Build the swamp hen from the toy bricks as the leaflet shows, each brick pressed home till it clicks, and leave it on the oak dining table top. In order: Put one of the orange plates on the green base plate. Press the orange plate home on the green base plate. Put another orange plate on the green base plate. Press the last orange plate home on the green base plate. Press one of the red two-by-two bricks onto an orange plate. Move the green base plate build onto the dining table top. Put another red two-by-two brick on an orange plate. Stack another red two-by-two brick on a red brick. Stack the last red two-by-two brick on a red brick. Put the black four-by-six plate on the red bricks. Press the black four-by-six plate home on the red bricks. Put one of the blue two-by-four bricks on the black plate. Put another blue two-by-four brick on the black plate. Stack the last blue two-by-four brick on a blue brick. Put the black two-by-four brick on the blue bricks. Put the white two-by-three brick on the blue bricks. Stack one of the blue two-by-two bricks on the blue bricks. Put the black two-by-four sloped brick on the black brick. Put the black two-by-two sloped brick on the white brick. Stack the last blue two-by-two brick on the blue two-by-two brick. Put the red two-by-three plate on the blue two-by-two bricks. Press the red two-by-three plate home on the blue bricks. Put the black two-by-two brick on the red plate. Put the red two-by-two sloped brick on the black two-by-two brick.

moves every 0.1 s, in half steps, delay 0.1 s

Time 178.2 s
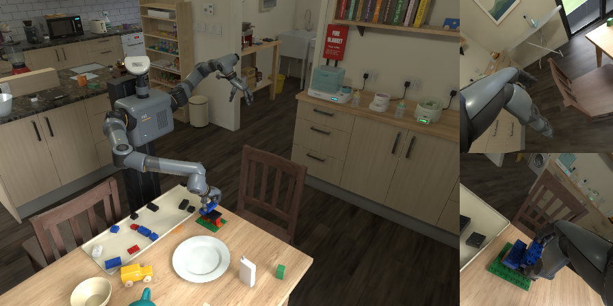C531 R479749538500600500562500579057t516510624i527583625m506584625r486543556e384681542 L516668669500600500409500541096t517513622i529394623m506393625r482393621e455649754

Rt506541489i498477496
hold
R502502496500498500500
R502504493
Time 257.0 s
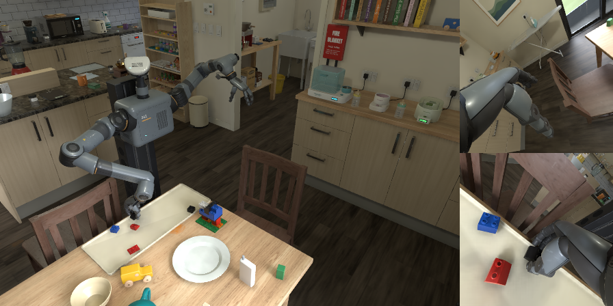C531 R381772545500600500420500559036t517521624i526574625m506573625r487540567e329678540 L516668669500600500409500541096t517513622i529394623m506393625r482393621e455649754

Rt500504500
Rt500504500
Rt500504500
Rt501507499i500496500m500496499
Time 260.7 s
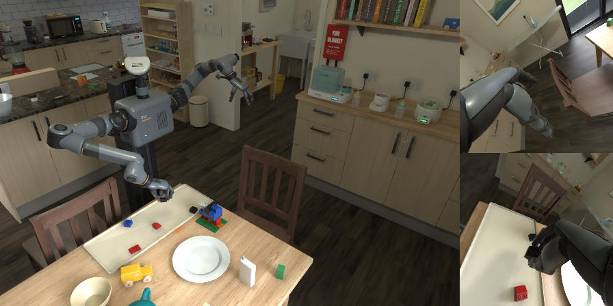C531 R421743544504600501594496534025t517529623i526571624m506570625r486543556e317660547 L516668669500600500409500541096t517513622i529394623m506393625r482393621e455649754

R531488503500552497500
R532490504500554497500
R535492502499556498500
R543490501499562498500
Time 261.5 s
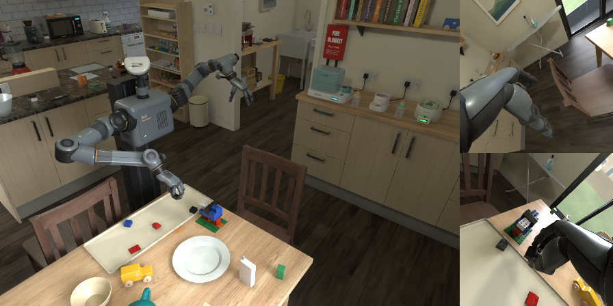C531 R437739545504600497586495449025t517529623i526571624m506570625r486543556e326677541 L516668669500600500409500541096t517513622i529394623m506393625r482393621e455649754

R547496500498568501500e608564483
R545498501498568501500e616552492
R545500501498568501500e618542501
R545500501500568500500e620536513
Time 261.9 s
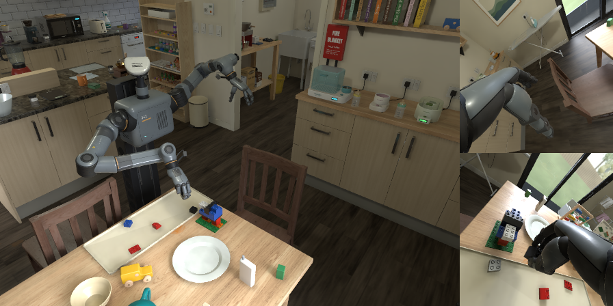C531 R448738545502600495549494413025t517529623i526571624m506570625r486543556e348691538 L516668669500600500409500541096t517513622i529394623m506393625r482393621e455650754

R545500501501568502500e614534522
R544502503501568502500e611510525
R545502504500566503500e606464518
R545500501500566503500e605420517
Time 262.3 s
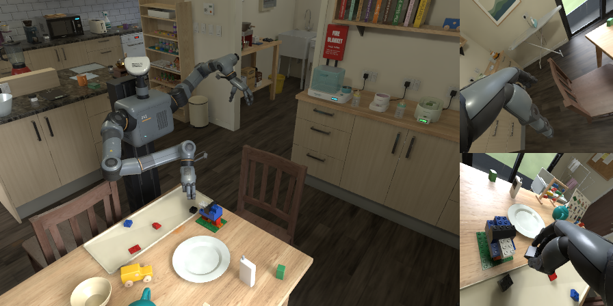C531 R457738545499600495500495400025t517529623i526571624m506570625r486543556e372697541 L516668669500600500409500541096t517513622i529394623m506393625r482393621e455650754

R541498500500566500500e597412523
R531498500499562498500e578428529
R523504499500550500500e558450530
R517516499500526500500e536470522
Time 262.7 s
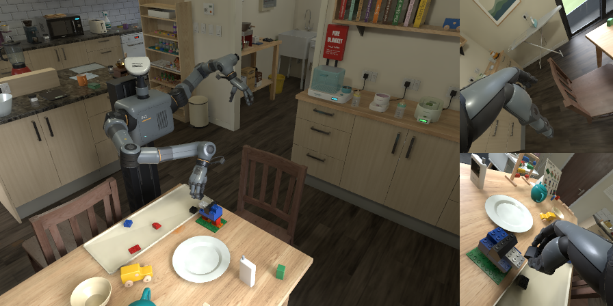C531 R466738545496600495453494412025t517529623i526571624m506570625r486543556e393681546 L516668669500600500409500541096t517513622i529394623m506393625r482393621e455650754

R513522500e519482513
R506514501e507494505
Re504496502
R498500501502500499500t505537484
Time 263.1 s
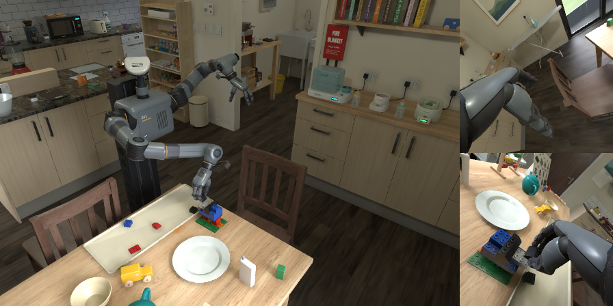C531 R469741545495600495443494418025t517529623i526571624m506570625r486543556e399677550 L516668669500600500409500541096t517513622i529394623m506393625r482393621e455650754

R500498500
R500502500499500498500
R503508503493500495500
R502514506494498492500e503492500
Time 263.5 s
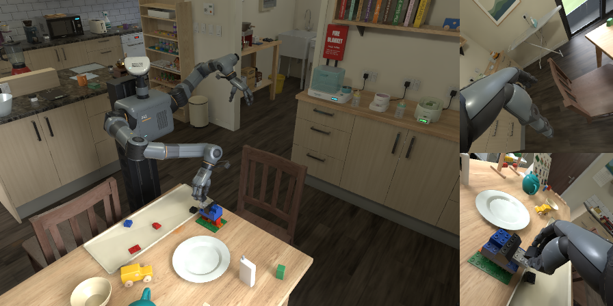C531 R469741545496600495443494418025t517529623i526571624m506570625r486543556e398676550 L516668669500600500409500541096t517513622i529394623m506393625r482393621e455650754

R501512504496500495500e504486502
R500510500e505488503
R500516500e505502503
R500516500
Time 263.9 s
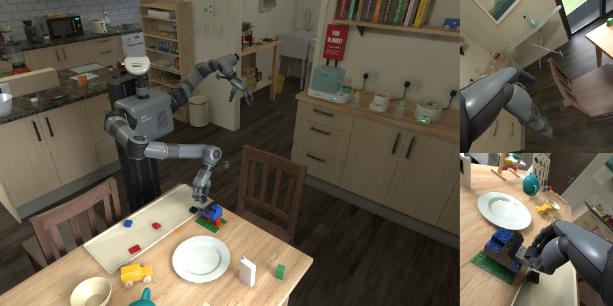C531 R469744546499600492443493418025t517529623i526571624m506570625r486543556e399675550 L516668669500600500409500541096t517513622i529394623m506393625r482393621e455650754

R500514500
R500508500
hold
hold
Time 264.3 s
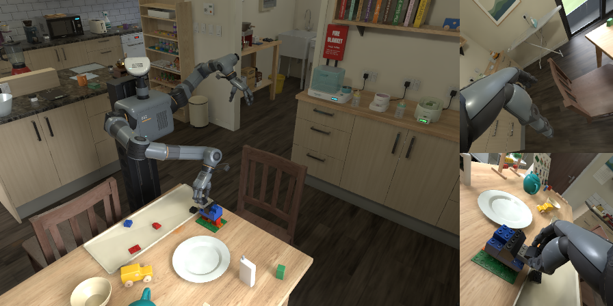C531 R469747546499600492443493418025t517529623i526571624m506570624r486543556e399676550 L516668669500600500409500541096t517513622i529394623m506393625r482393621e455650754

hold
hold
R498502501500498500500
R498504501
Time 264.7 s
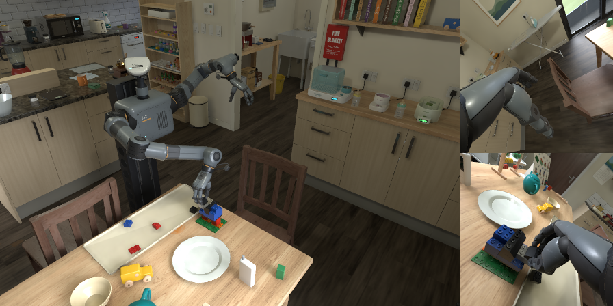C531 R469747546499600492443493418025t517529623i526570624m506570624r486543556e399676550 L516668669500600500409500541096t517513622i529394623m506393625r482393621e455650754

R500506500
R500512500t504536484i499483495m500480492
R500518500
R500524500
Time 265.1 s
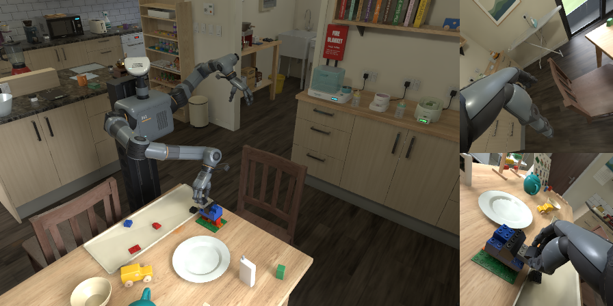C531 R469747546500600491444493418025t517528623i526570624m506570624r486543556e399676550 L516668669500600500409500541096t517513622i529394623m506393625r482393621e455650754

R499530498
R499532498i499483496m500482494
R499534498
hold
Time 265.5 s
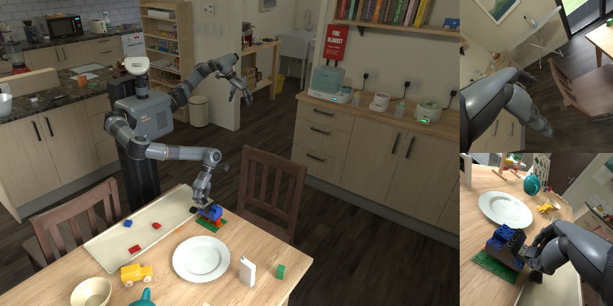C531 R469748546500600490443492418025t516528623i526570624m506569623r486543556e400677551 L515668670500600499409501541096t517513622i529394623m506393625r482393621e455650754

R499534498
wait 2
R499518498
R499504498
R499502498
